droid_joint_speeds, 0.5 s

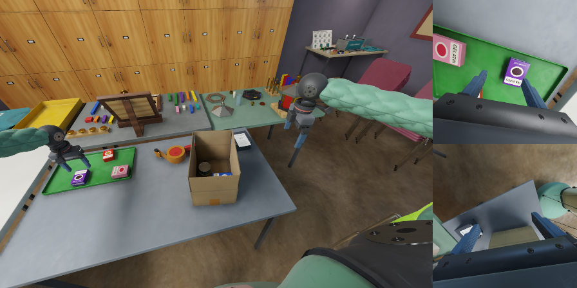R joints 24 85 -23 128 87 -94 -34, 541 -488 313, 0 0 -100, -96 27 0, 110. L joints 95 52 -122 83 96 -63 -151, 844 472 105, 0 1 -100, 0 100 1, 74. Torso joints 746. Base. Camera 141 -26 750, 70 -22 -68, -31 -95 0

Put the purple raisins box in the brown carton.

[0.00, 0.00, 0.00, 0.00, 0.00, 0.00, 0.00, 0.00, -0.02, -0.01, -0.02, -0.16, 0.08, 0.03, -0.29, 0.33, -0.003, 0.000, 0.000, 0.000]
